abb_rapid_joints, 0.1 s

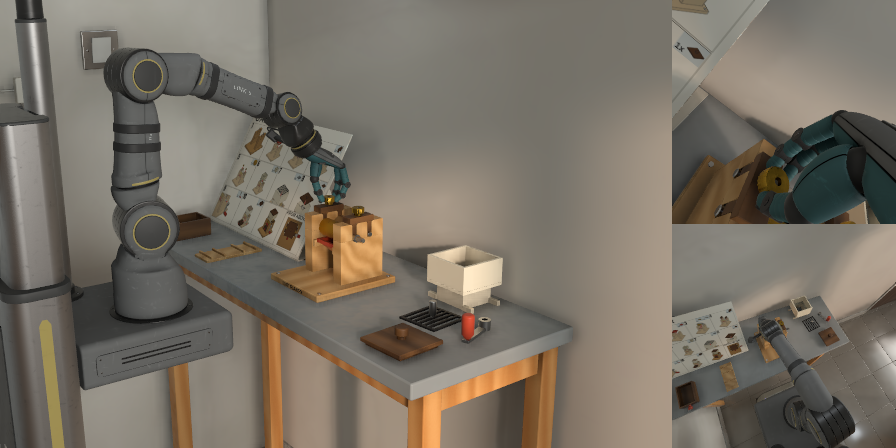R joints 11 -6 16 119 -12 32 24, 469 29 164, -1 1 -100, 99 -16 -1, 17, tips 12 25 104, 20 55 106, 5 55 105. Torso joints 459. Base. Camera -492 -1412 610, 54 79 -28, 83 -56 -1
MoveAbsJ [11.1,-6.4,16.1,119.4,-12.4,31.8,23.5], vmax, fine, tool0;
g_MoveTo 17.0;
Set_thumb [12.3,25.2,104.0];
Set_index [20.2,54.5,105.7];
Set_middle [4.8,55.1,105.3];
Set_torso [459.3];
Set_base [0.0,0.0,0.0];

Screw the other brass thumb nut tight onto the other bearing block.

MoveAbsJ [12.6,-1.7,26.4,114.5,-37.1,47.8,70.6], vmax, fine, tool0;
g_MoveTo 2.3;
Set_thumb [15.1,40.4,99.2];
Set_index [18.4,44.6,103.4];
Set_middle [5.3,47.2,102.4];
Set_base [0.0,-0.1,0.0];
